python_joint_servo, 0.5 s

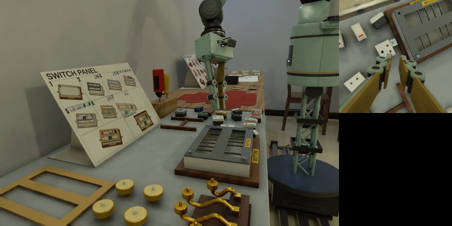R joints -57 63 94 54 20 -143, 427 799 114, -14 30 -94, 52 83 19, 19. Torso joints 345. Base. Camera 281 1595 304, 38 -89 -26, -92 -38 -5
arm.servo_j([-1.003, 1.101, 1.636, 0.943, 0.353, -2.497])
arm.gripper.move(0.019)
torso.move(0.345)
base.move(0.000, 0.000, 0.000)

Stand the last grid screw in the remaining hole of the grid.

arm.servo_j([-1.201, 1.045, 1.986, 0.705, -0.308, -2.656])
base.move(0.000, 0.000, -0.001)
